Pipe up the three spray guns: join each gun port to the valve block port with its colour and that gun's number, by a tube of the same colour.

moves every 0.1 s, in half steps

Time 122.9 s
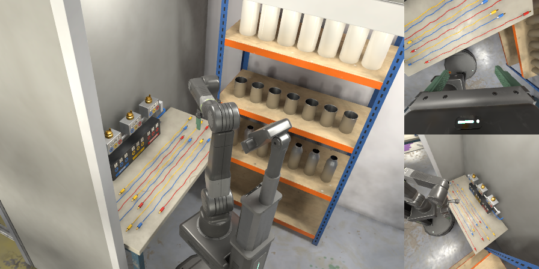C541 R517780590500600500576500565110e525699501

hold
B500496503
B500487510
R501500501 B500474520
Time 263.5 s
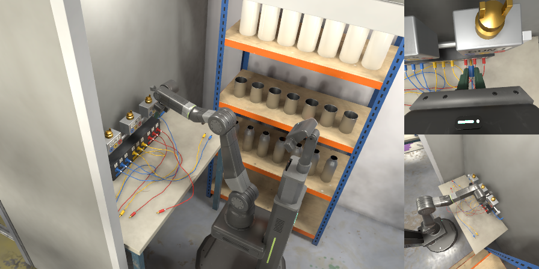C541 R449812641467593518548500588012e532753563

hold
R493498501
R486498506
R483498509
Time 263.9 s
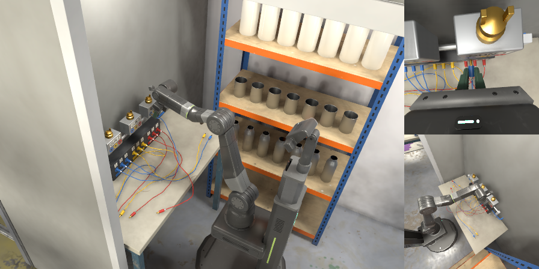C541 R446812642467593518548500587012e530754564

R483498509501500501500
R483498509503500503500
R480500511503500503500
R476502513503500506500
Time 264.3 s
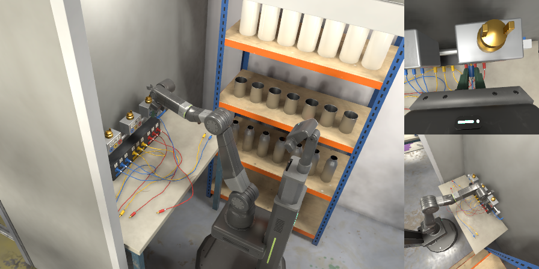C541 R444812644467593518548500588012e527756566

R475502514
R473502516504500507500
R473502516
hold
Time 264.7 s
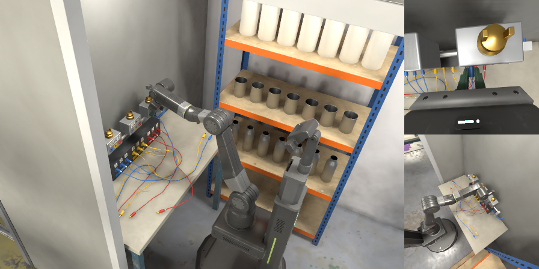C541 R443812644467593518548500588012e526757567

hold
R490500504503500503500
R501498499500500500500
R507498496
R507498496
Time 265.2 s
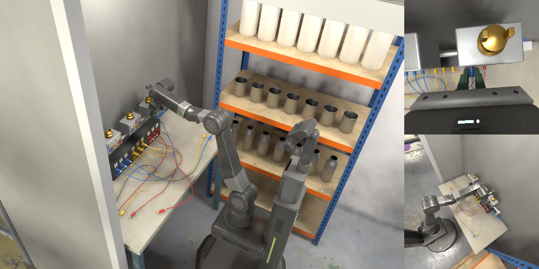C541 R443812644467593518548500588012e526756567

hold
hold
R504498496500500500512
hold
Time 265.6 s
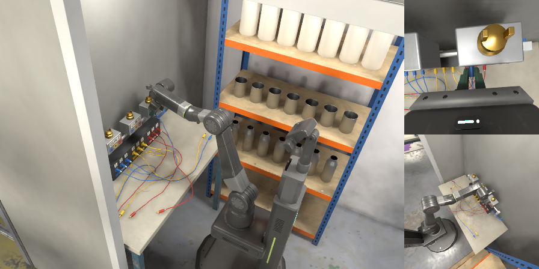C541 R443812644467593518548500588016e527756566

R504498496
hold
R500500500
hold
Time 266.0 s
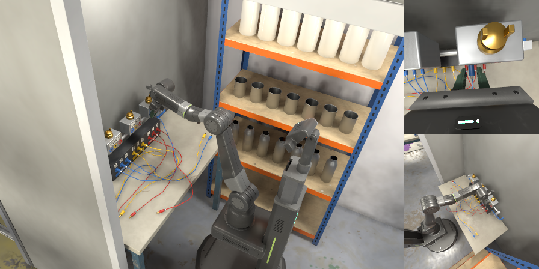C541 R443812644467593518548500588024e527756566

hold
hold
R508488494
R516478490
R528462477
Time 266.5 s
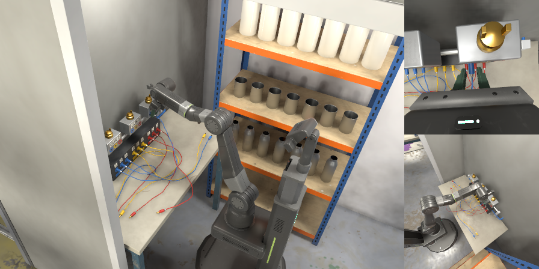C541 R444810643467593518548500588024e528755565

R537454460
R539462432
R534482409
R528500398
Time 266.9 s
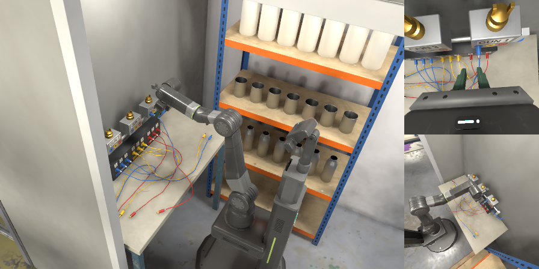C541 R452802630467592518548500588024e539750555

R521514397
R518522397499494499500
R515524397499486499500
R512528397500478500500
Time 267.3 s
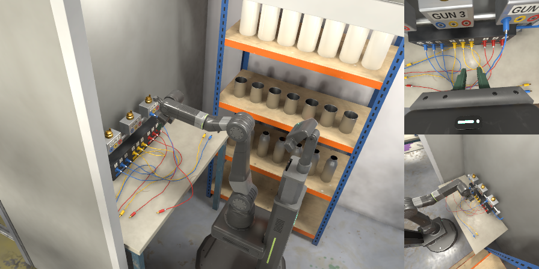C541 R456806610467593517545500589024e551746545

R511532398500472500500
R508534398500468500500
R508534398499466499500
R510536400499466499500
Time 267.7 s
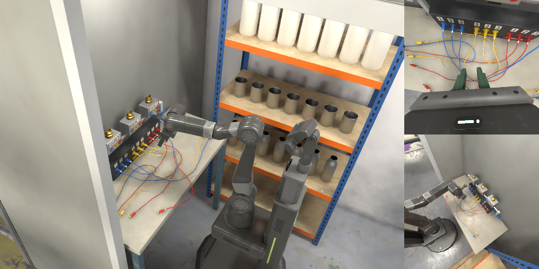C541 R458814585464593509522499597024e561745539

R508538401499468501500
R507540400499468501500
R508540401499468499500
R508544401499468499500
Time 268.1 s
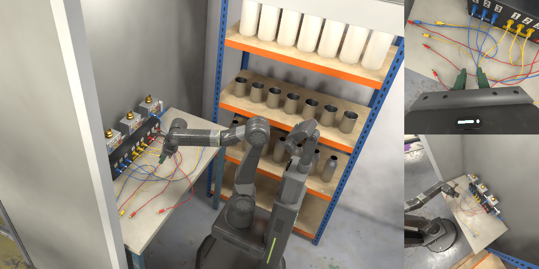C541 R460823563463593500498500600024e568745538

R507546402499468501500
R508546404499468501500
R507548405499468499500
R507552405499468499500
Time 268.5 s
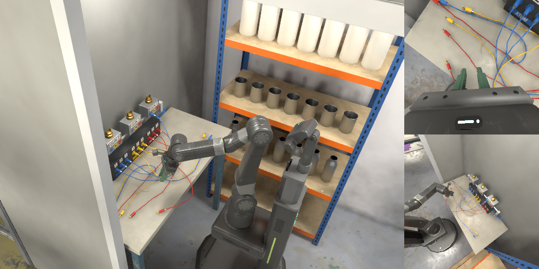C541 R462833542464593491474500597024e568745538

R507556411500468500500
R508554421500472500500
R507552431497476500500
R505546449497484500500
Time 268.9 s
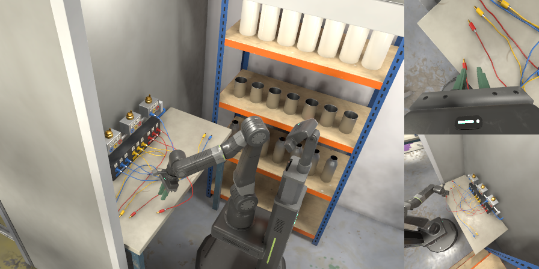C541 R463845524467593483455500589024e563745538

R504538467500490500500
R503526480
R501516490
R500506497
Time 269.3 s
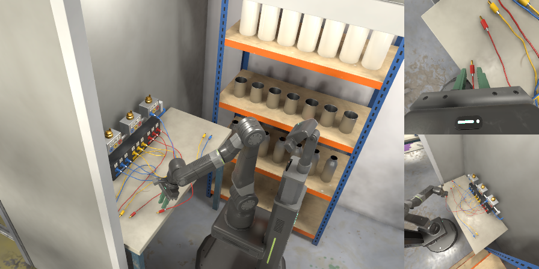C541 R464852519467593482451500587024e559745536

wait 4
R500500503
hold
hold
hold
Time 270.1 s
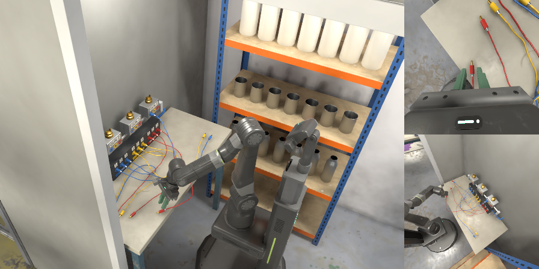C541 R464852519467593482451500587024e559745536

R501510501
R501520501500502500500
R499534501500504500500
R500542500500504500500
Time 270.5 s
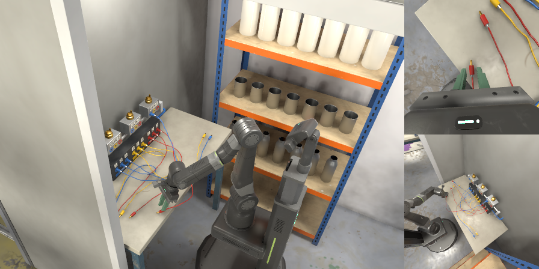C541 R464858519467593482452500588024e556745535

R500538500
R501528501
R501518501
R500510500
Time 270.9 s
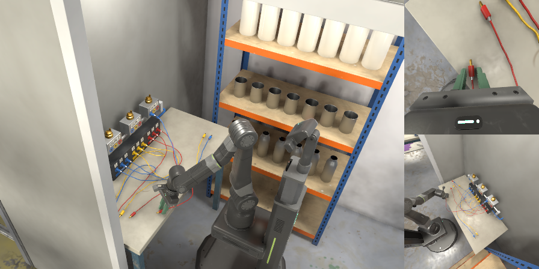C541 R464863519467593483453500588024e551746534

hold
hold
hold
R501500501500500500476
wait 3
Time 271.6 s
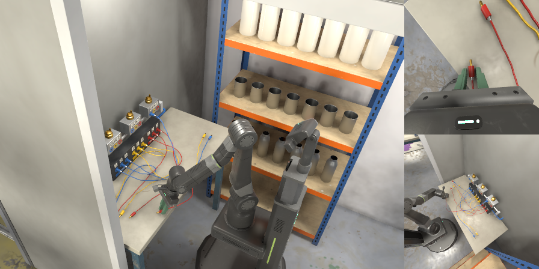C541 R464863519467593483453500588013e551746534

hold
hold
R500494500
R501482501
R503466503
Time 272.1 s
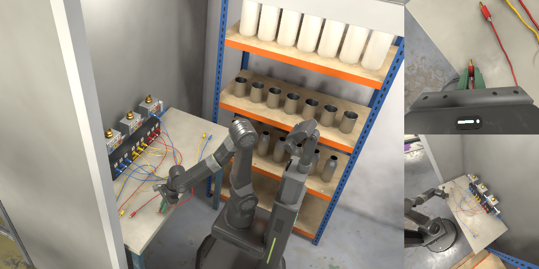C541 R464862519467593483453500588012e552746534

R507454504
R509454506
R510462507
R507474504
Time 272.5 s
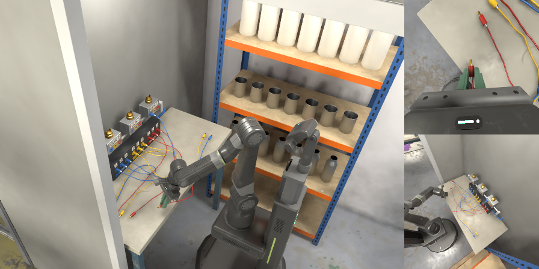C541 R465853520467593483453500588012e560745537

R504488501
hold
hold
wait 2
R499490507
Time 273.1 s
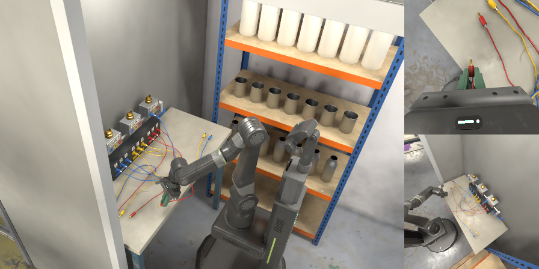C541 R466851520467593483453500588012e562745537

R497476517499502501500
R494456537499510501500
R492442557500516500500
R489434574501522499500
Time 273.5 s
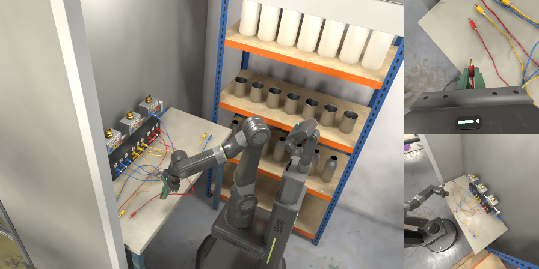C541 R464843528466593484459500591012e566745538

R488434586501528499500
R485438595500532500500
R485442598500532500500
R483446599500532500500
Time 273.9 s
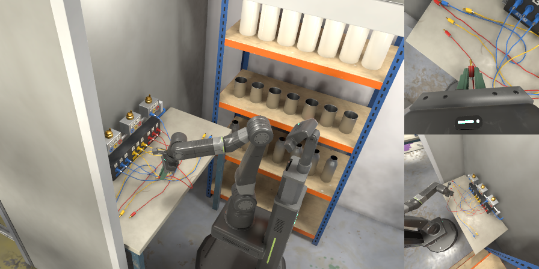C541 R461829548464593492480501598012e569745538

R483448602501532501500
R482452603503532500500
R482454603501532499500
R479458603500532500500
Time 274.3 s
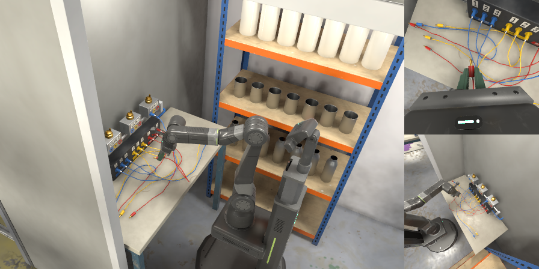C541 R457818570463593501504501600012e564745538

R478460605501530501500
R478462605503530500500
R475466605501532499500
R469472605500532500500
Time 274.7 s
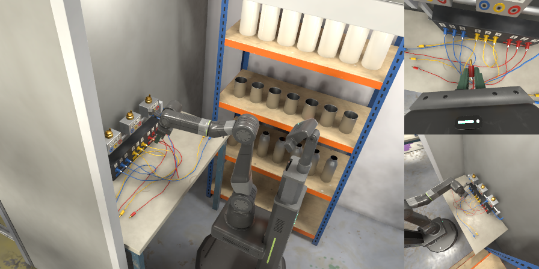C541 R452810593464593510527500596012e553746542

R465478603501530501500
R459490595501528501500
R454502581500522500500
R455514557500514500500
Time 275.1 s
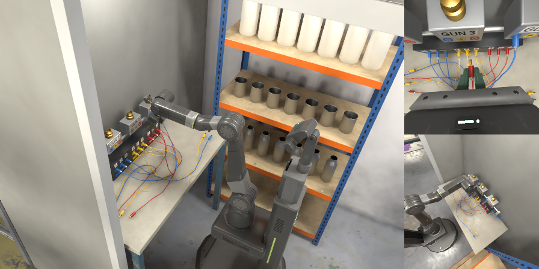C541 R443808613467593516546501589012e538749551

R463520537
R476516518501502501500
R486510509
hold
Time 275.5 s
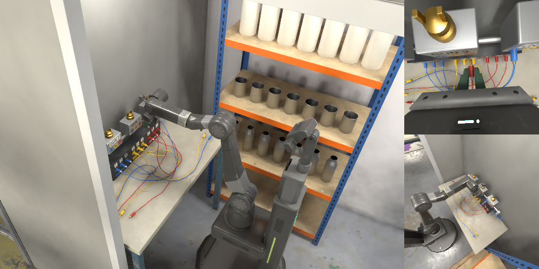C541 R437812619467593517548500588012e531752555

R499500499
hold
hold
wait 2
R503498497
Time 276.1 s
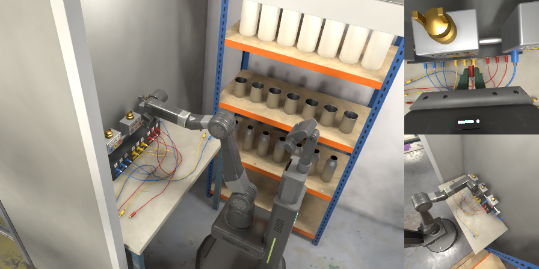C541 R436812619467593517548500588012e531752555

R504498496
hold
hold
hold
R494498503
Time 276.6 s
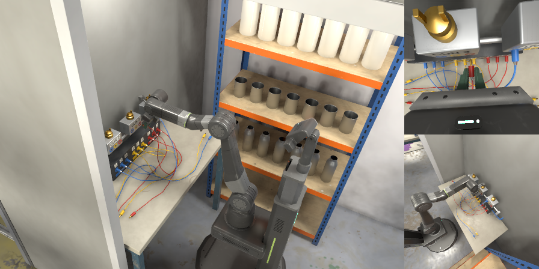C541 R436812619467593517548500588012e531752554

R487496507
R482498510501500501500
R482498510
R483500509503500503500
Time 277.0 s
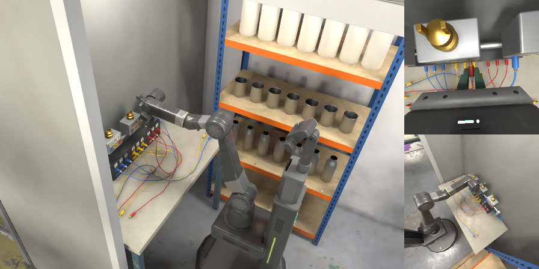C541 R433812620467593518548500588012e528753556

R480500511
R476502513503500506500
R475502514
R473502516
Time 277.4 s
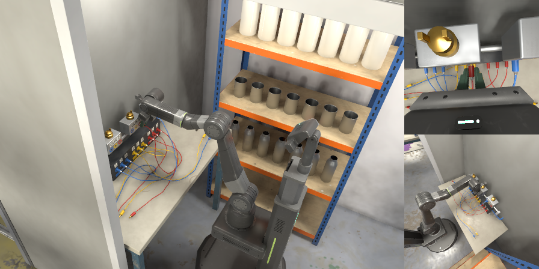C541 R431812621467593518548500588012e525755557

R472502517504500507500
hold
hold
R492500506501500504500
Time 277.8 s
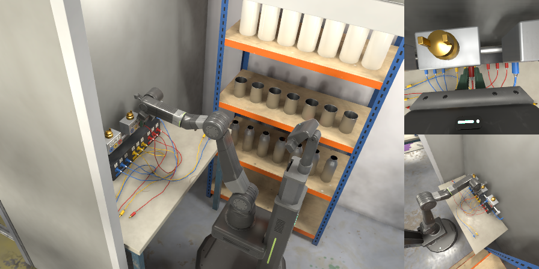C541 R430812622467593518548500588012e524755558

R504500499500500500500
R507500496
R507500496
R507500496
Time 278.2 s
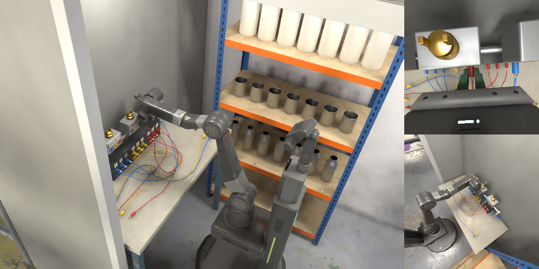C541 R430812622467593518548500588012e525754557

hold
hold
R506498497499500499512
hold
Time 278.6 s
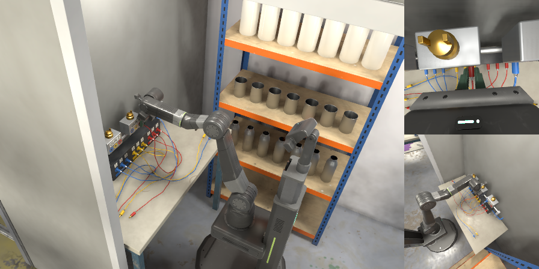C541 R430812622467592518548500588012e526754557

hold
hold
hold
hold
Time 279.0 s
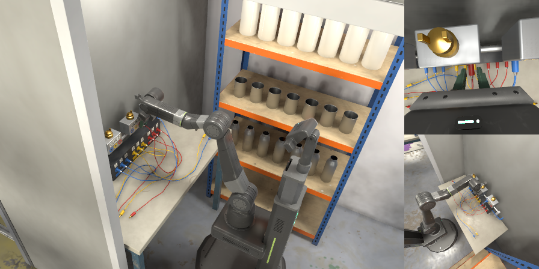C541 R431811621467593518548500588024e526754557

R500500500
hold
hold
hold
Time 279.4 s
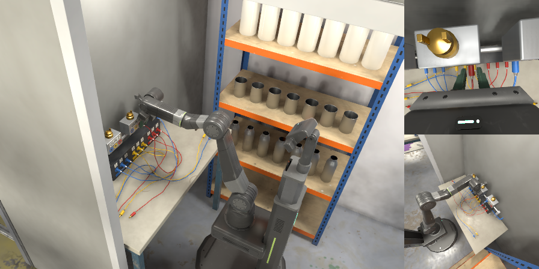C541 R431812622467593518548500588024e525754557

R508488494
R518476490500502500500
R538460487500506500500
R558454487500510500500
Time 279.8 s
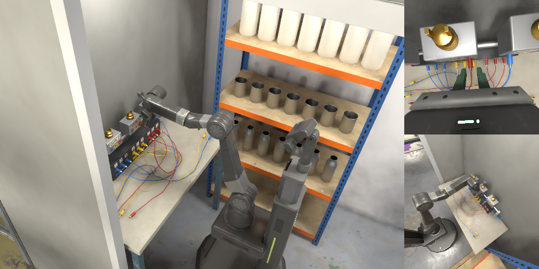C541 R435807620468593518550500587024e529753555

R578464495500522500500
R588486505500532500500
R591504517500536500500
R588516522500538500500
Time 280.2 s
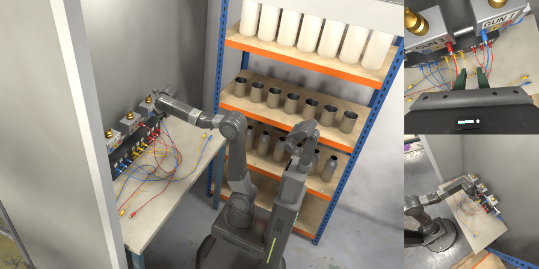C541 R455804622473593526569501572024e542748550

R585522525501538499500
R582526528501538499500
R578532532500536500500
R576536536500536500500
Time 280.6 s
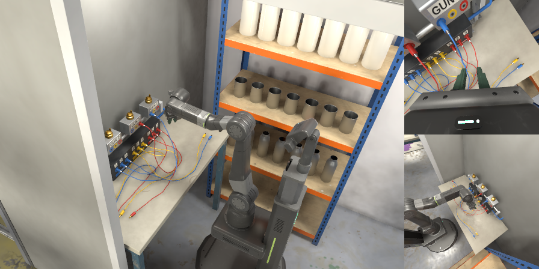C541 R472810629481593532587501550024e550746548

R575536538499538499500
R572538538499538499500
R568542539501536499500
R567546541501536499500
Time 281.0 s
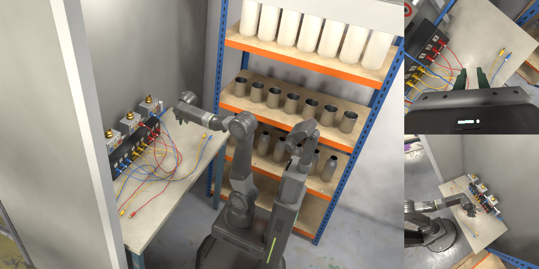C541 R488819638491593536597500524024e552746548

R565546542500538500500
R562548542500538500500
R561548544501536499500
R558552544501536499500
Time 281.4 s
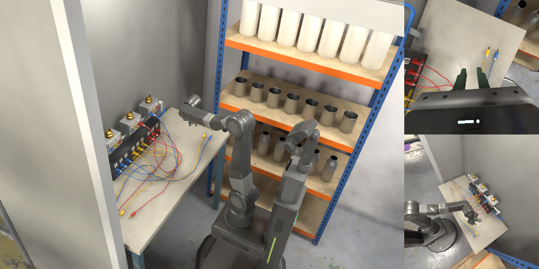C541 R501830647501593537600500496024e550747553

R554554545500538500500
R551556542500538500500
R548558539501534499500
R544560535501530499500
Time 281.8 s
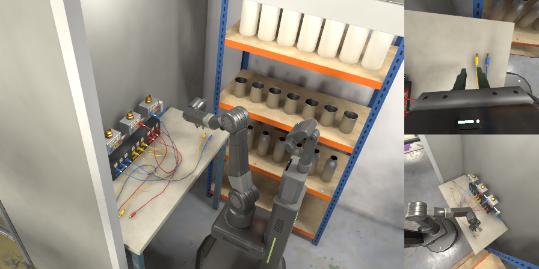C541 R512843657512593535595500469024e546749562

R535554527500522500500
R527544518500514500500
R517528508
R508516503
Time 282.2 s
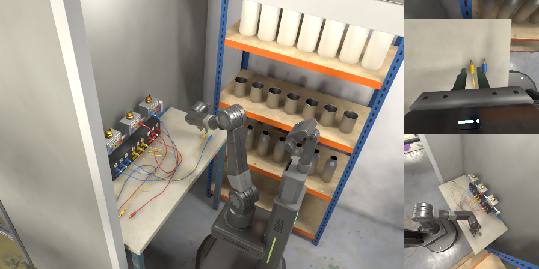C541 R517852661515593534592500461024e543752569

R506506500
hold
R499498499
hold
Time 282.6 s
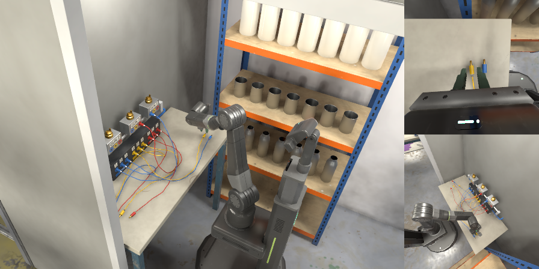C541 R517852661515593534592500461024e543752569

hold
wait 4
R500508497
R500520497
R500534497500498500500
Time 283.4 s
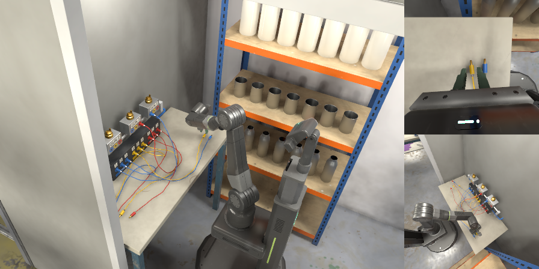C541 R517854661515593534592500461024e542752570

R501540499
R501536499
R500528500
R500518497
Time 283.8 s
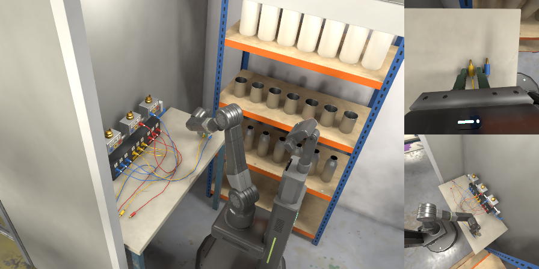C541 R517862661514593534592500462024e540754573

R500508497
R501502499
hold
hold
R501500499500500500476
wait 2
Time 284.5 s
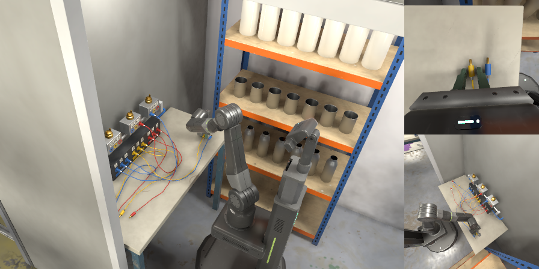C541 R517863661514593534593500462024e539754574

hold
hold
hold
R501498499
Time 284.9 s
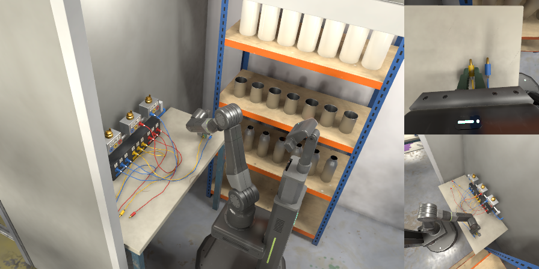C541 R517863661514593534593500462012e539754574

R500488497
R500474497
R497460494
R496452490
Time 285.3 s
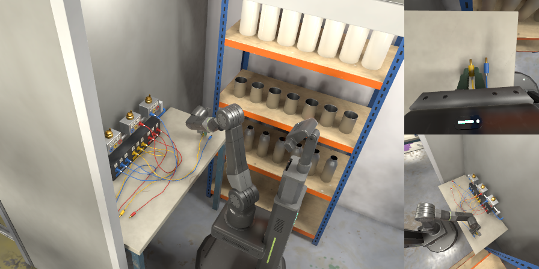C541 R517858660514593534593500462012e541753571

R497456489
R497466489
R499482493
hold
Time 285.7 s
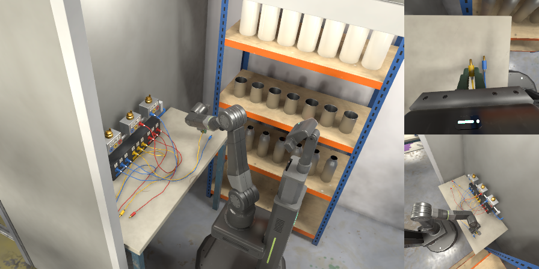C541 R516852659514593534593500462012e543751567

hold
hold
R494488497501498501500
R486474494501494501500
R475458489500484500500
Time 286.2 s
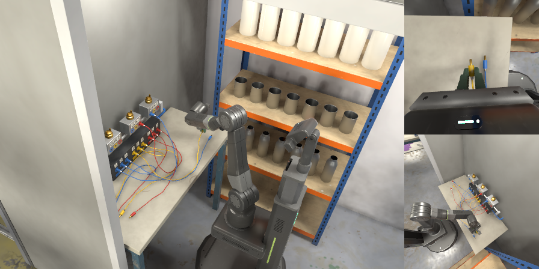C541 R515849658513593535593500464012e544751566

R465450487500472500500
R460448486500466500500
R458450486500464500500
R456452485500462500500
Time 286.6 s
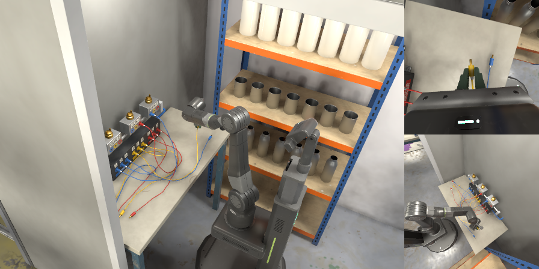C541 R506838655505593537599500487012e546749560

R456454485500462500500
R455456486500462500500
R455456486500462500500
R453458485500462500500
